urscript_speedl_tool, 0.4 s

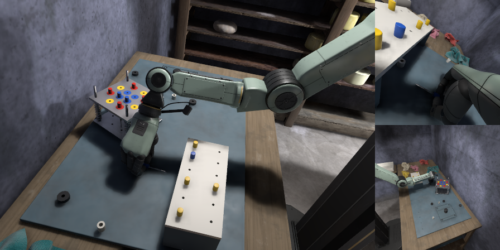R -61 602 480, 1 100 0, -38 0 -93, 1, tips 22 40 129, 25 68 131, 8 52 89, -13 48 79. Base. Camera 1493, 8 66 75, 99 -12 0

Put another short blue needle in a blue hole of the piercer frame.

speedl(in_tool([0.000, 0.000, -0.017, 0.00, 0.00, 0.00]), a=5)
rq_move(254)
set_thumb([0.002, 0.011, -0.002])
set_index([0.003, -0.010, -0.002])
set_middle([0.000, 0.000, -0.014])
set_ring([0.000, 0.000, -0.012])
set_base([0.000, 0.000, 0.000])
